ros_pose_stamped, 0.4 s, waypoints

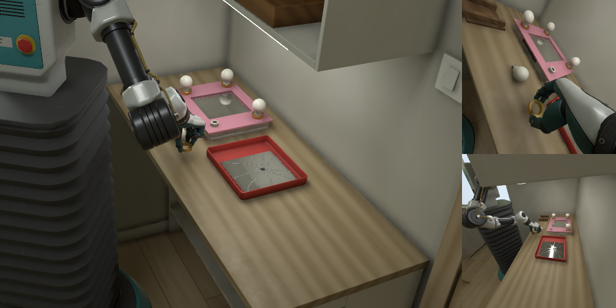R 198 -351 49, 0 0 -100, 94 -35 0, 34, tips 15 22 124, 24 71 125, 6 71 125, -9 40 58, -21 41 52. Base. Camera -1297 -668 1033, 83 10 -55, 15 -99 6
pose: {position: {x: 0.1975, y: -0.3507, z: 0.0490}, orientation: {x: 0.820, y: 0.572, z: 0.000, w: 0.002}}
gripper: {position: 0.0344}
thumb: {thumb_x: 0.0153, thumb_y: 0.0220, thumb_z: 0.1241}
index: {index_x: 0.0242, index_y: 0.0713, index_z: 0.1252}
middle: {middle_x: 0.0065, middle_y: 0.0714, middle_z: 0.1250}
ring: {ring_x: -0.0095, ring_y: 0.0400, ring_z: 0.0577}
little: {little_x: -0.0214, little_y: 0.0409, little_z: 0.0524}
base: {forward: 0.0000, left: 0.0000, turn_left: 0.000}

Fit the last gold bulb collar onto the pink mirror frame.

pose: {position: {x: 0.2414, y: -0.3698, z: 0.0620}, orientation: {x: 0.760, y: 0.650, z: 0.000, w: 0.001}}
gripper: {position: 0.0200}
thumb: {thumb_x: 0.0163, thumb_y: 0.0382, thumb_z: 0.1203}
index: {index_x: 0.0229, index_y: 0.0624, index_z: 0.1233}
middle: {middle_x: 0.0064, middle_y: 0.0627, middle_z: 0.1226}
ring: {ring_x: -0.0100, ring_y: 0.0415, ring_z: 0.0563}
little: {little_x: -0.0213, little_y: 0.0415, little_z: 0.0510}
base: {forward: 0.0001, left: 0.0001, turn_left: 0.000}
